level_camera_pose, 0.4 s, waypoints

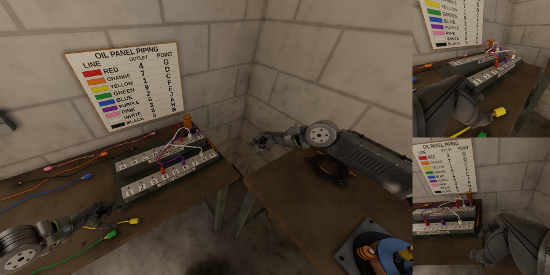R 172 394 365, -65 73 -22, -21 10 97, 17, tips 13 19 105, 13 60 105, 5 36 62, -8 34 56, -18 33 50. L -295 519 188, 67 74 6, 8 0 -100, 17, tips 13 -18 104, 13 -60 105, 5 -37 63, -8 -34 56, -18 -33 50. Base. Head 0 42. Camera 571, 0 67 74, 100 0 0
R543598341435573478479510597017t500500500i500500500m500500500r500500500l500500500 L426630297567574506508500400017t500500500i500500500m500500500r500500500l500500500 B500500500 E500500

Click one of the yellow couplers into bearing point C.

R543599341435573478479510597016l500500499 L426632297569572508511500401017m500500499
